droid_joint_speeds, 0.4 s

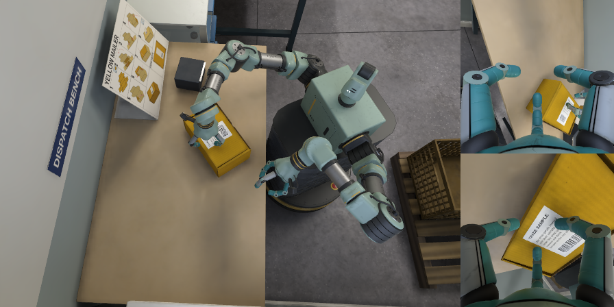R joints 117 18 -97 68 -110 123 -3, 562 -103 115, 3 1 -100, -98 -18 -3, 63, tips 0 -40 141, 34 20 141, -34 20 141. L joints 141 41 -102 133 -123 97 63, 454 162 171, 72 1 -69, 69 1 72, 60, tips 0 38 140, 33 -19 140, -33 -19 140. Torso joints 104. Base. Camera 695 379 1278, -15 -31 -94, -91 41 1

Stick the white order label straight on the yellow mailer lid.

[-0.06, 0.02, 0.01, 0.05, -0.01, -0.06, 0.07, 0.56, 0.000, 0.000, 0.000, 0.000, 0.000, 0.000, 0.000, 0.000, 0.000, -0.01, 0.00, 0.00, -0.01, 0.00, 0.00, 0.00, 0.58, 0.000, 0.000, 0.000, 0.000, 0.000, 0.000, 0.000, 0.000, 0.000, 0.000, 0.000, 0.000, 0.000]
